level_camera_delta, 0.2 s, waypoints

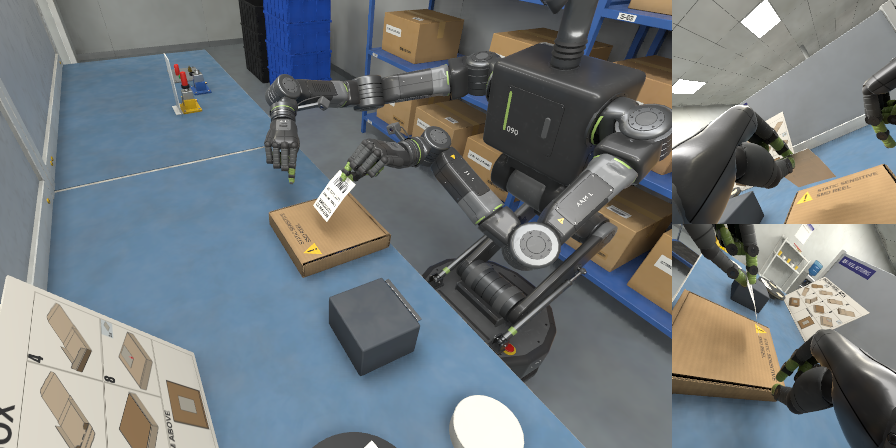R -97 486 784, 3 93 -37, 7 -38 -92, 0, tips 15 38 124, 16 56 126, 6 44 74, -10 40 66, -21 39 59. L 30 432 697, -73 58 -36, 44 81 39, 0, tips 15 -41 123, 17 -51 125, 6 -45 63, -10 -43 56, -22 -41 51. Base. Camera 1386, 1 62 78, 100 -2 0

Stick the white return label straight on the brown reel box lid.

R492501496500500500500t500500501i500500500m500500500r500500500l500500500 L492500509500500501500t501489496i502512494m500500500r500500500l500500500 B500500500
